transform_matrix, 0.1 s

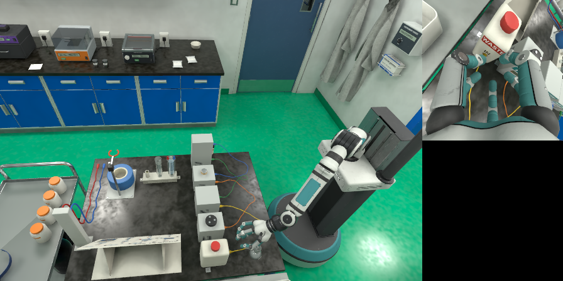R 732 380 163, 74 4 -67, -16 -96 -23, 49, tips 0 -33 146, 32 -11 147, 19 26 147, -19 27 147, -31 -10 147. Base. Camera 1031 849 1330, -14 -69 -71, -99 12 8
matrix: 0.651 -0.158 0.742 0.732 -0.275 -0.961 0.037 0.380 0.707 -0.228 -0.669 0.163; gripper: 0.049; thumb: 0.000 -0.033 0.146; index: 0.032 -0.011 0.147; middle: 0.019 0.026 0.147; ring: -0.019 0.027 0.147; little: -0.031 -0.010 0.147
base: 0.000 0.000 0.000

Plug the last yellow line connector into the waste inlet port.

matrix: 0.652 -0.162 0.741 0.697 -0.277 -0.960 0.033 0.356 0.706 -0.226 -0.671 0.194; gripper: 0.050; thumb: 0.000 -0.032 0.147; index: 0.031 -0.010 0.147; middle: 0.020 0.027 0.147; little: -0.032 -0.011 0.147
